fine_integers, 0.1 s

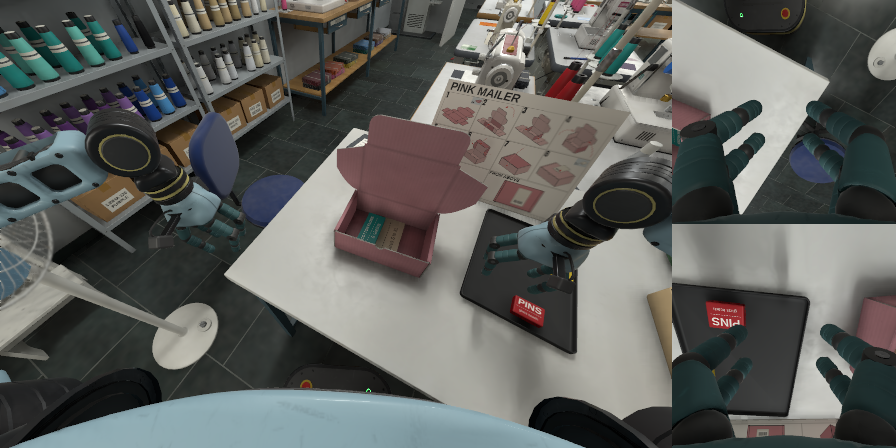R 336 -330 921, 1 1 -100, 40 92 2, 66, tips 19 -41 131, 19 41 131, -19 41 131, -19 -41 131. L 361 242 951, 0 -18 -98, 0 98 -18, 40, tips 19 28 131, 19 -28 131, -19 -27 131, -19 28 131. Base. Head 3 53. Camera 126 4 1331, 60 3 -80, 6 -100 0
33580,-33012,92141,6402,30669,219,6619,1860,-4109,13094,1857,4131,13102,-1857,4133,13103,-1857,-4109,13113,36106,24163,95101,43,31289,-2787,3955,1854,2786,13083,1857,-2789,13115,-1857,-2749,13116,-1857,2789,13108,0,0,0,556,9236

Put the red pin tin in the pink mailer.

29367,-39880,89060,7901,30424,37,6641,1860,-4151,13087,1857,4178,13098,-1857,4158,13103,-1857,-4161,13109,36107,24182,95090,44,31288,-2758,4008,1854,2808,13087,1857,-2825,13121,-1857,-2786,13122,-1857,2761,13116,-3,1,-2,566,9212
